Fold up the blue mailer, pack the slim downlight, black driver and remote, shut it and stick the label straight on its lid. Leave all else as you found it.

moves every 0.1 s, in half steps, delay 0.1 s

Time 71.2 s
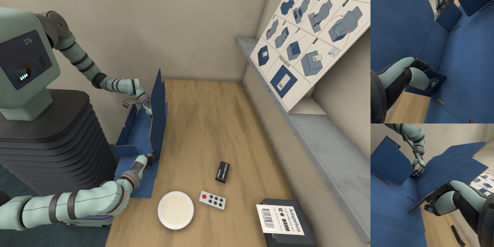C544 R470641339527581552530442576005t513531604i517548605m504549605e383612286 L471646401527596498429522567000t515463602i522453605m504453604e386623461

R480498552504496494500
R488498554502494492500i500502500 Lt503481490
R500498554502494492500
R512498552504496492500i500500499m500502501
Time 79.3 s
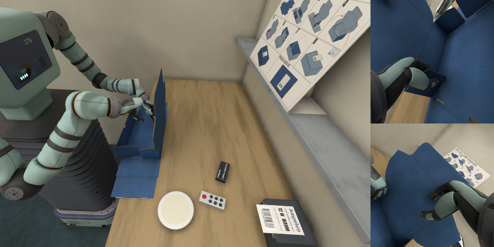C544 R472601363541588522577453543036t513514605i517562605m504563606e390618305 L471646401526596497429521567000t514463602i519453605m504453604e386623461

R554498498i500502500
R550504496m499503500 Lt504482491i497517491
R546510498m499504501
R542512498
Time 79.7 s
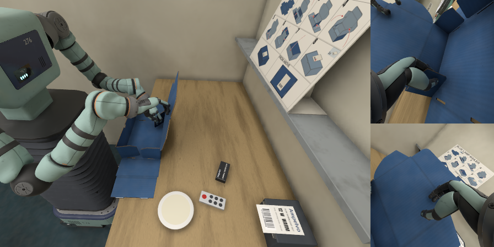C544 R484602363540589523577454543034t513515605i517563605m504562604e398614306 L471645401527596497429522567000t514462602i518453605m504452604e386623461

R536510498
R522506498m499503501
R510502498m500504501
hold
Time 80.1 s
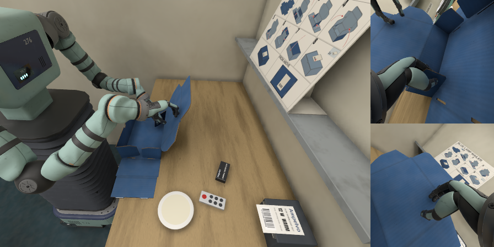C544 R490604363541589523577453543035t513515605i517563605m503563605e402611307 L471645401527596497429522567000t513462602i518453605m504452604e386623461

hold
R500498500
Lt506483492i499518491
R498496500
R488492502m499504501
R478490502
R472488502
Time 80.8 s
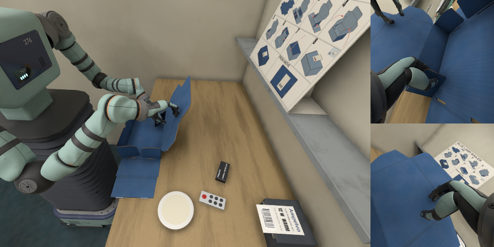C544 R489604363541588523577453543036t513515605i517563605m503564605e402612307 L471645401527596497429522567000t513462602i517453605m504452604e386623461

R470488502m500502501
R468490500
R464490500i500501500
R458496494500498500500
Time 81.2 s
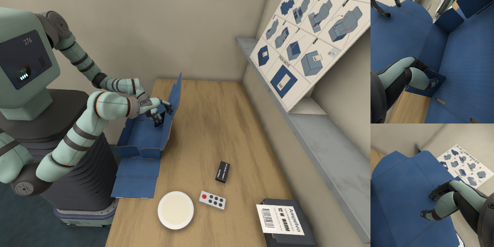C544 R483601363541588523577453543037t513515605i517563605m503566606e398614306 L471645401527596497429522567000t514462602i517453605m504452604e386623461

R454502484500496498500t500497500i500503500m500503500
R450512466502492498500i500503500m500503499
R446522450504490496500m500501499e430510446
R442524444504488496500t500495500i500504500m500502499e418506442
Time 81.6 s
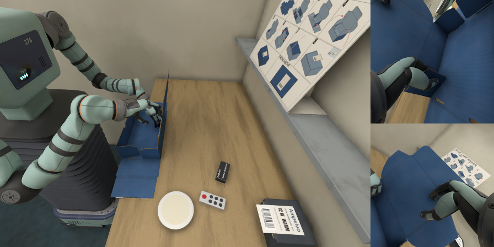C544 R473602359542588524575452545041t513513605i517566605m503568606e390616300 L471646401526596497429521567000t514462602i517453605m504453604e386623461

R440526442502488496500t500497500i500502500m500501500
R444528440504488496500t500494500i500506500m500505500
R448532438504486496500t500498500i500502500m500502500
R454538432504486494500t500494500i500507500m500506500
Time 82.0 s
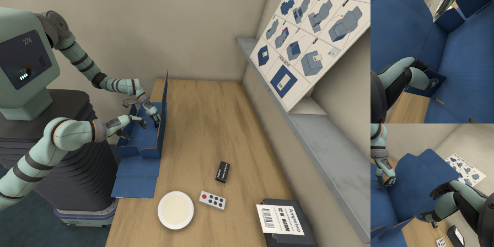C544 R461608346543585530569448550048t512509605i518569605m503570605e371616287 L471646401526596497429521567000t514462602i517453605m504453604e386622461

R460544428506488494500t500497500i500503500m500502500e420460442
R462546428506488496500t500493500i500507500m500506500e430458452
R464546426504488496500t500497500i500503500m500503500e438460464
R464544426504488494500t500493500i500506500m500507500e444478486
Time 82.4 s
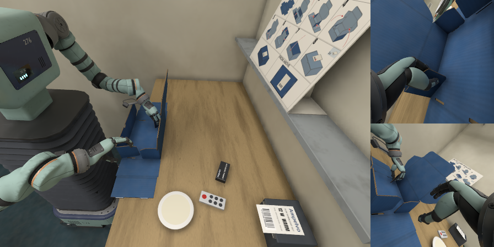C544 R451618331543582538561443554058t512504605i518575605m503575605e353607273 L471646401526596497429521567000t514462602i517453605m504453604e386623461

R464542428506488494500t500496500i500503500m500503500e450502510
R464544430506488494500t500493500i500506500m500507500
R466546432504488494500t500497500i500503500m500504500
R472552440504488496500t500495499i500505500m500506500
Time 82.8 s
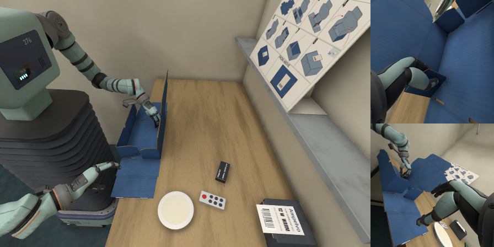C544 R443628314543578545554438557071t512497605i518581605m503581606e342606274 L471646401526596497429521567000t514462602i517453605m504453604e386623461

R480560448504490496500
R484568456504490496500t501496499i500504499m500504500
R488570460504490496500
R490566464504492498500t500497499i500502499m500503500
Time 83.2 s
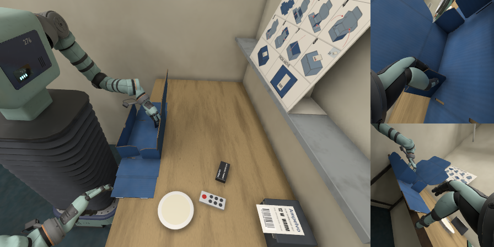C544 R438642301542574552547433558081t512492604i518587605m503587606e342609278 L471646401526596497429521567000t514462602i517453605m504453604e386623461

R490558468502494498500i500503499
R492536480500496498500
R496516492500498500500
R498504498
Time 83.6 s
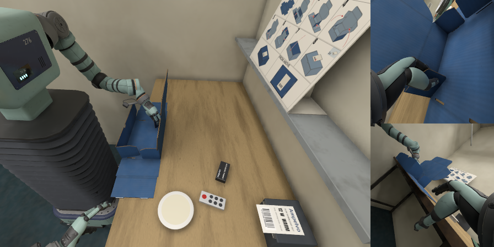C544 R436654294542572556542430558081t513490603i518588605m503589606e349612280 L471646401526596497429521567000t514462602i517453605m504453604e386623461

hold
hold
hold
hold
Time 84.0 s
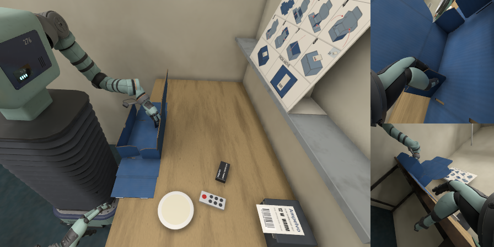C544 R436655294541572556542430558081t512490603i518589604m503590606e349612280 L471646401526596497429521567000t514462602i517453605m504453604e386623461

R500524506502500498500e518522528 L498506502
R500550510506500496500e536532544 L498508502t504482491i500519490m500507497
R500560512508500496500e546528542 L500510502
R500556516506500496500e546522534 L500512502
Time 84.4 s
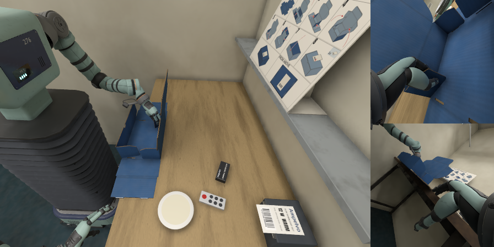C544 R436663295543569558541427556081t512490603i518589604m503590606e353616285 L471646401527596497429521567000t514462602i517453605m503453604e386622461

R500532532
R502506544
R500490544
R500480538
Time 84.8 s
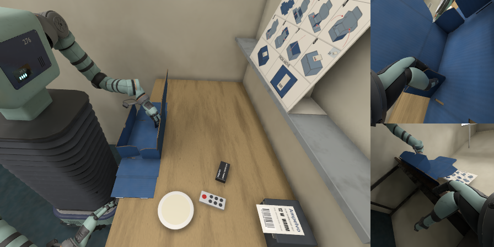C544 R436668302544567560540426554081t512490603i518589604m503590606e358620292 L471646401527596497429522567000t514462602i516453604m503453604e386622461

R502464524500498500500
R502450510
R504442508502494500500
R508436510502490500500m501500499
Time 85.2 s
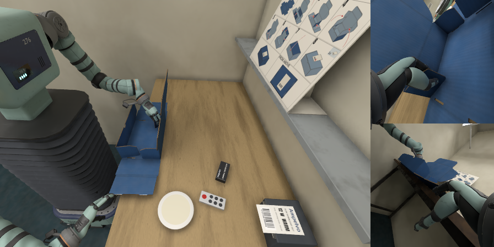C544 R436660306543568560539426555081t512490603i518589604m503589606e351620293 L471646401527596497429522567000t513462602i516453604m503453604e386622461

R514434514500486500500
R516434520500482500500m501501499 L500512504
R520436526502478500500
R524438530502476498500m500502500
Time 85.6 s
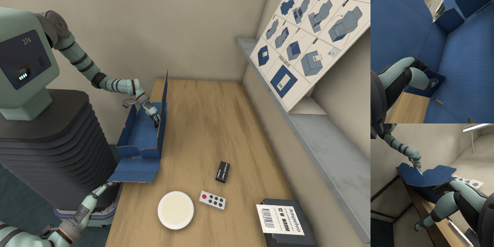C544 R439646310535568565532426559081t512490603i518589604m504588605e352618288 L471646401527596497429522567000t513462602i516453604m503453604e386622461

R528444534500476498500m500502500
R534450540500476500500m499503500
R538458544500476500500m499502500
R542464548500476500500m499500500
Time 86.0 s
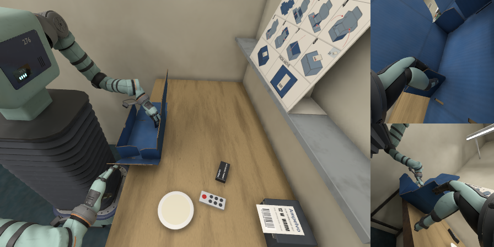C544 R445635318523567570520426564081t512490603i518588605m504591605e362614283 L471646401527596497429522567000t513462602i516453604m503453604e386622461

R542468552500478500500m500499500
R540474556500480500500i500502499
R536480558500480500500
R532486562500482500500
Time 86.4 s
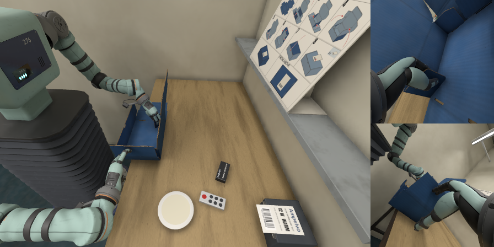C544 R454629329510567573509426567081t512490603i518588605m503590605e377612284 L471646401527596497429522567000t514462602i516453604m503453604e386622461

R522494566500486500500
R512502568498490500500i500503499
R506510568494494500500
R504518564490496500500t500501500i500501499m500499500
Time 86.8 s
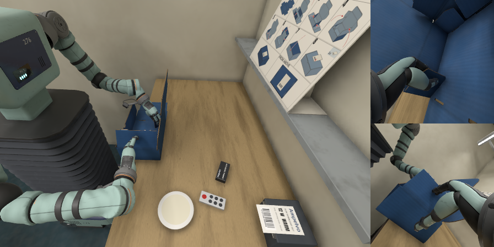C544 R458629343502568574502426568081t512490603i518588605m504589605e388612290 L471646401527596497429522567000t514462602i516453604m503453604e386622461

R502526552480498500500
R502528540472500500500t500502501i500498501m500498500
R502522526466500500500m500497501
R500516514464500500500t500505501i500499500m500496500
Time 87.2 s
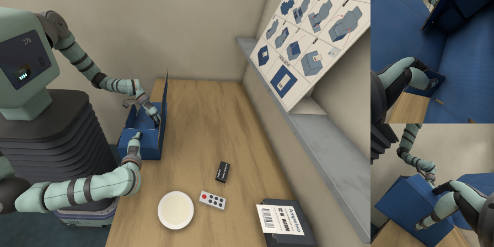C544 R459635353501579562501438579081t512491604i517586605m504588605e390613295 L471646401527596497429522567000t514462602i516453604m503453604e386622461

R500514508464502500500t500506501i500499500m500499500
R500516506462500502500t500510502i500496501m500498500
R500518502462500502500
R500522498464500500500t500507501i500495502m500496501
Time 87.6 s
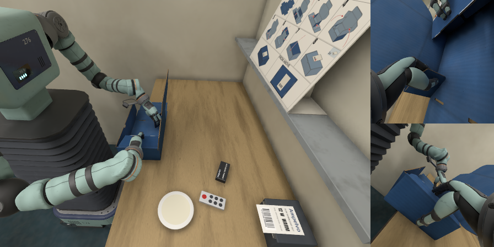C544 R459639354500593537501463593075t513499605i517586605m504586605e393610292 L471646401527596497429522567000t514462602i516453604m503453604e386622461

R502524492470500500500
R502522488476500500500
R502514492486500500500 L500512502
hold
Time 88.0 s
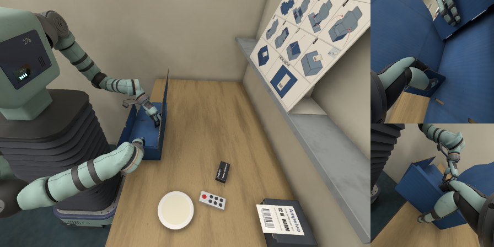C544 R459645351500598518501482598067t513504606i518583606m504584606e396608291 L471646401527596497429522567000t514462602i516453604m503453604e386622461

hold
R500498500
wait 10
R498498500496502488500
R496498498492504474500
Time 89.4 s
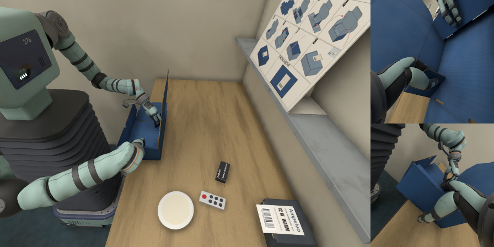C544 R459645351500598517502483598067t513504606i518583606m504583606e396608291 L471646401527596497429522567000t514462602i516453604m503453604e386622461

R494498498492504470500
R494498498492504470500
R496500498492504470500
R496500498492502474500
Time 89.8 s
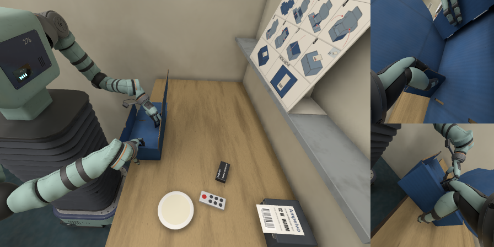C544 R459645351522597511501488599067t513504606i518583606m504583606e388611289 L471646401527596497429522567000t514462602i516453604m503453604e386622461

R498498498494502484500
Re490508506
R500500498
hold
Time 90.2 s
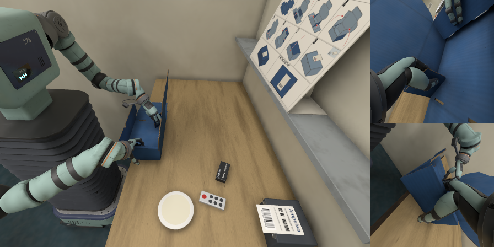C544 R459644350534594507502492600067t513504606i518584606m504583606e383614290 L471646401527596497429522567000t514462602i516453604m503453604e386622461

R500498498500500500500
R500498498
R500498498
R500498498
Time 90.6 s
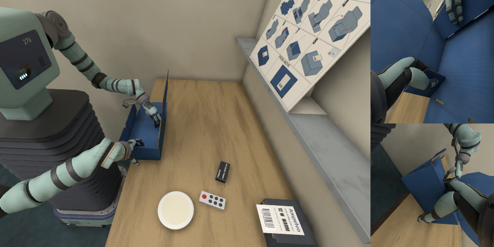C544 R459645350534594507502492600067t513504606i518584606m504583606e383614290 L471646401527596497429522567000t514462602i516453604m503453604e386623461

R500498498
hold
hold
hold
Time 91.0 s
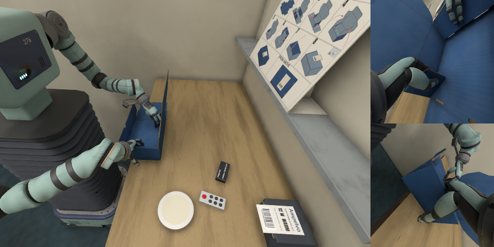C544 R459645349534594507502492600067t513504606i518584606m504583606e383614290 L471646401527596497429522567000t514462602i516453604m503453604e386623461

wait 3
R500496500
hold
hold
Lt503483491i500519490m500506497
hold
hold
R500496500
hold
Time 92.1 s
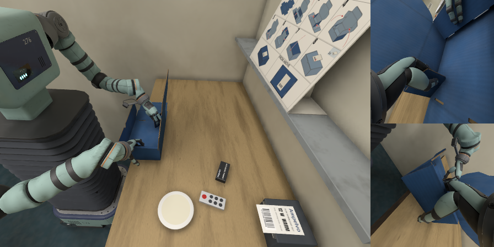C544 R459644349534594507502492600067t513504606i518584606m504583606e383614289 L471646401527596497429522567000t513462602i518453604m503453604e386623461

hold
hold
R500496500
hold
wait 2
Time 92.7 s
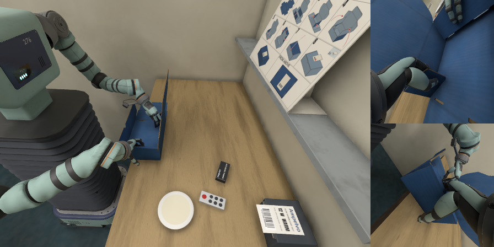C544 R459644349534594507502492600067t513504606i518584606m504583606e383614289 L471646401527596497429522567000t513462602i518453604m503453604e386623461

R500498502
hold
R500498502
R500496504
Rt500497500i500499501m500501500
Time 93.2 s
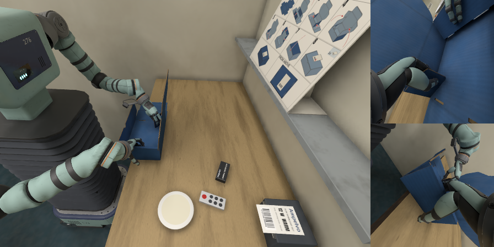C544 R459644349534594507502492600067t513504606i518584606m504583606e383614289 L471646401527596497429522567000t513462602i518453604m503453604e386623461

R500498502t500491499i500502500m500503500
R500498502t500488498i500503499m500505499
Ri500503499
Ri500502500
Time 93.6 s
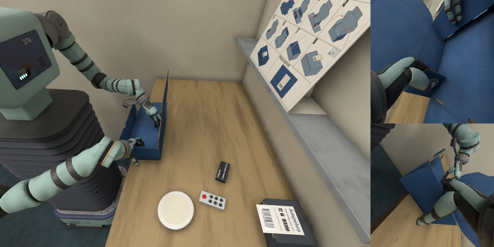C544 R459644350534594507502492600077t513497605i518586605m504585606e383614290 L471646401527596497429522567000t513462602i518453604m503453604e386623461

hold
hold
hold
R500500500
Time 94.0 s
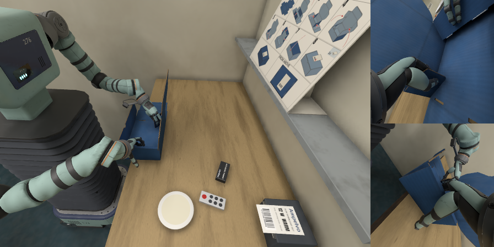C544 R459644350534594507502492600081t513492604i517588605m504588605e383614290 L471646401527596497429522567000t513462602i518453604m503453604e386623461

Ri501500500
hold
hold
R500500500t500507500m500494500
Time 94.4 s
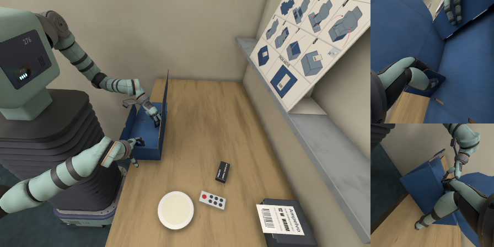C544 R459644350534594507502492600081t513492604i518587605m504588605e383614290 L471646401527596497429522567000t513462602i518453604m503453604e386623461

R500502500t500513500m500488500
R500502500t500513500m500487500
R500502500t500505500i500501500m500501500
Rt500505500
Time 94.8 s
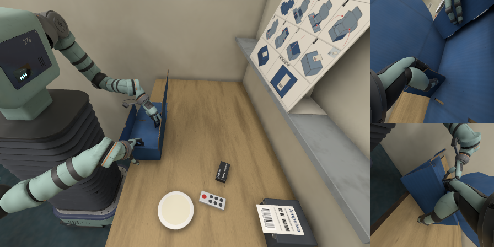C544 R459644350534594507502492600066t513504604i518586605m504580605e383614290 L471646401527596497429522567000t513462602i518453604m503453604e386623461

R500500498t500505500
Rt500505500
Rt500505500
R500498498t500505500
Rt500505500
